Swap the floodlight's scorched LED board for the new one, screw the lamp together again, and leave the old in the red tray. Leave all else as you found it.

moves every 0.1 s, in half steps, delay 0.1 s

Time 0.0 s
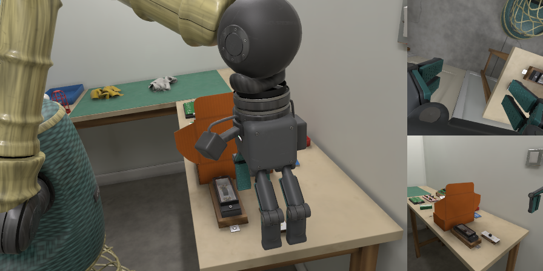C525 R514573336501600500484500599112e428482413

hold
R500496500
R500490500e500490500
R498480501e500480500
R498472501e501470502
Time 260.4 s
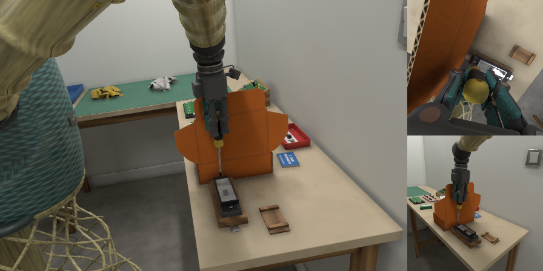C525 R499588444500600505528505404031e489485329

R500508500500512500500e504504502
R500508500498528501500e502500503
R499508498500550503500e498490507
R498508497501568504500e493482508
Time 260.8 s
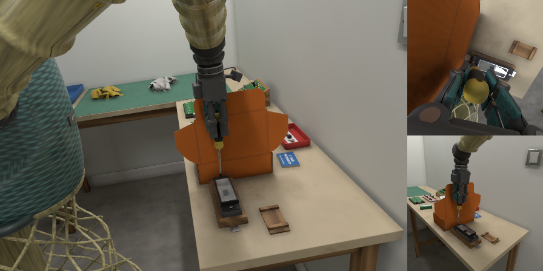C525 R499588443500600505513505401031e490485329

R498508497499576506500e493480511
R496508498499578506500e493478513
R496508498499578506500e493478513
R496508498499578506500e494478515
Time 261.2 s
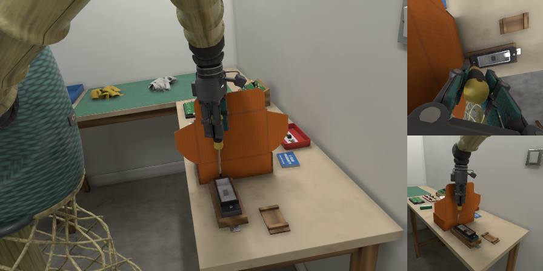C525 R499589443500600505457505410031e488480331

R494508499499578506500e492476516
R496508501499578506500e492474519
R496508501499576506500e492474519
R496508501499578506500e492474519
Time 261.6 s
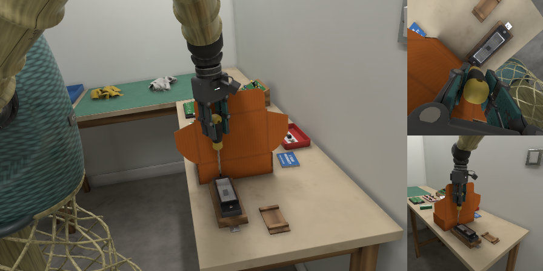C525 R498589442500600505414503449031e485474334

R496508501499578506500e491472520
R496508501499576506500e489470524
R495508504499578506500e488468527
R495508504499578506500e488468530
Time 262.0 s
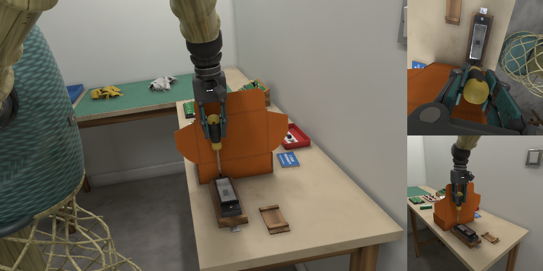C525 R498589442500600505400500506031e483467338

R497506502499578506500e488466530
R497506502501578504500
R498506504501578504500
R498506504499578506500e484468538
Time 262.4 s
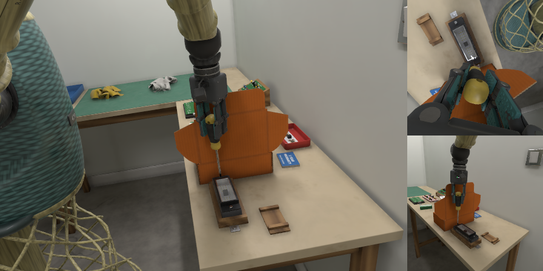C525 R497589443500600505420497561031e479459345

R499506506499578506500
R500506503499576506500
R500506503501578504500e479466545
R498506504501578504500
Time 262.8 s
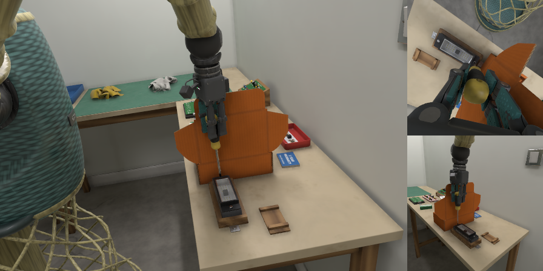C525 R497588443499600505468495594031e475451353

R501506504499578506500
R501506504499578506500e475466555
R501506502500578503500
R501506502500578503500e472468561
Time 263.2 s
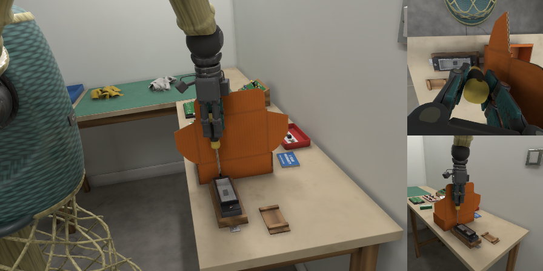C525 R497588444499600505526495596031e469443363

R503506500498578504500
R503506500498578504500
R503506500497578502500e469474568
R502506499497576502500
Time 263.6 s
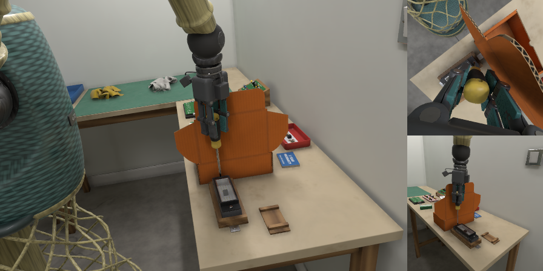C525 R498588444499600507576497565031e463437375

R503506498495578504500
R502506499495572504500
R500506500497546502500
hold
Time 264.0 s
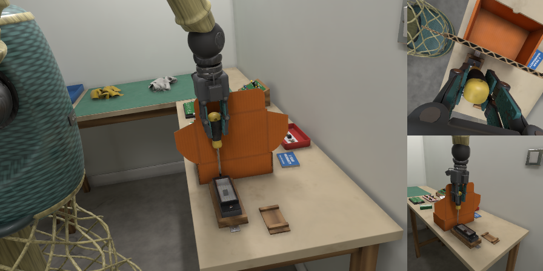C525 R499588444499600506598500518031e456432386

hold
hold
R499496498
R499488498
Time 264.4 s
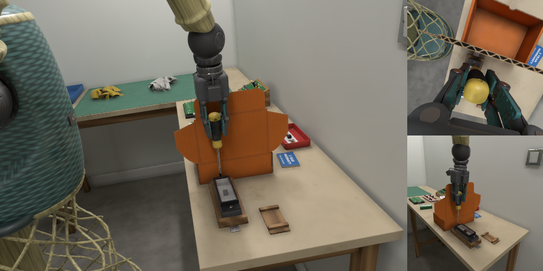C525 R499588444499600507599500515031e455432388

R499488498e492494496
R499492498499494498500e501500489
R500498500500456497500
R500500500502416496500
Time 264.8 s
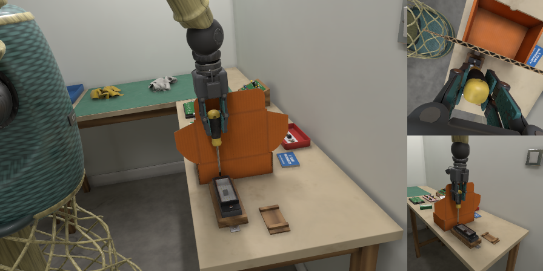C525 R498586444500600505598499521031e454431387

R502500499501400494500e541532426
R502500499501398494500
R500500500501398494500e543542422
R500500500501398494500
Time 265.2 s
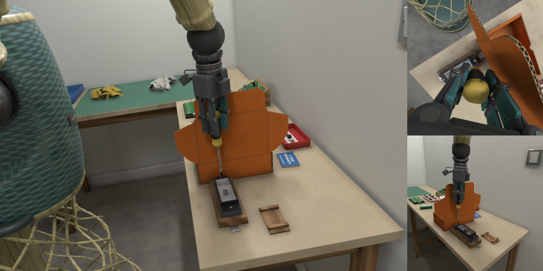C525 R499587444499600505556496583031e463437372

R500500500501398494500e543550428
R500500500502398493500
R500500500502398493500e539554436
R500500500501396494500
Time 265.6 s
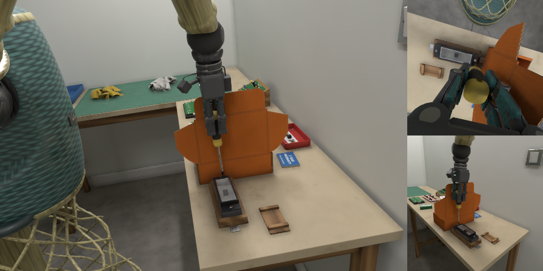C525 R499587444500600505480495598031e471447357

R500500500501396494500e533556448
R500500500501398494500
R500500500501398494500e528552458
R500500503501396494500
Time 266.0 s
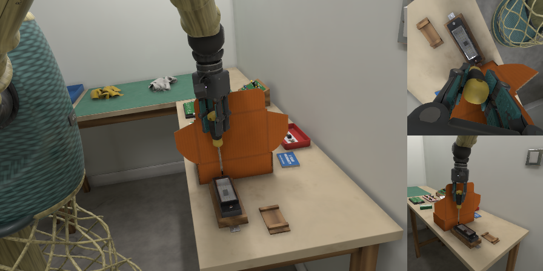C525 R499587443499600505416497554031e479459345

R501502502502396493500e523550464
R500500500502396493500e520552464
R499500498501398494500
R500500500499398493500e515540478
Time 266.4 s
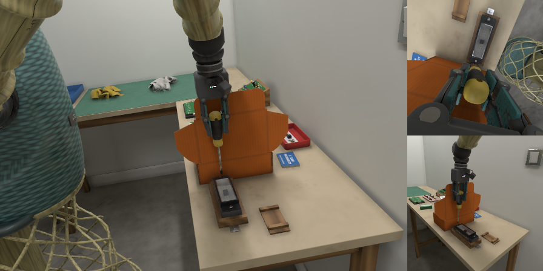C525 R499587443499600505403501477031e484470336

R500500503499396493500
R500500500501396494500e514540479
R500498500501396494500
R500500500501396494500e514536482
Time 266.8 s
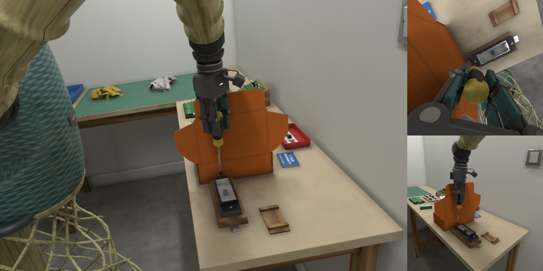C525 R499587443499600505448504415031e487479332

R498500501501398494500
R500500500501404494500e509532485
R500500500502434496500
R500500500500468497500
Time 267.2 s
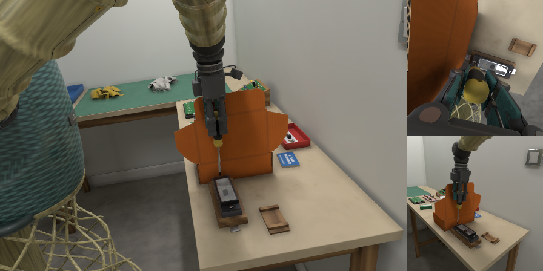C525 R499587443499600505519505402031e490486328

hold
R498500501500498500500
hold
hold
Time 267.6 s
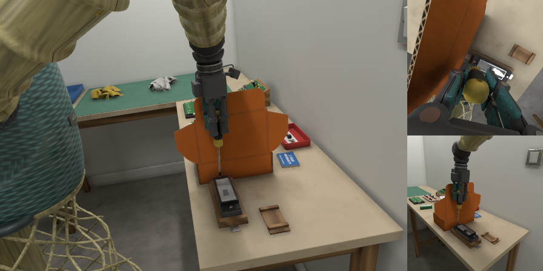C525 R499587443499600505528505404031e490487328

hold
R500500503
R500504503
R501510502
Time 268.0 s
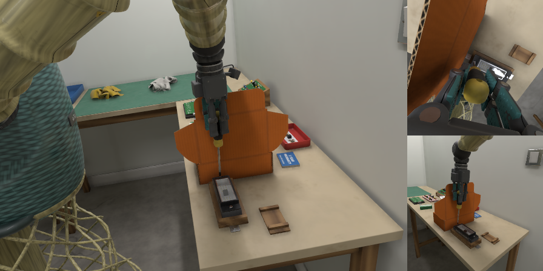C525 R499587444499600505527505404031e490487328

R501514502
R500510500500512500500
R499506498500528503500e501500502
R499506498500550503500
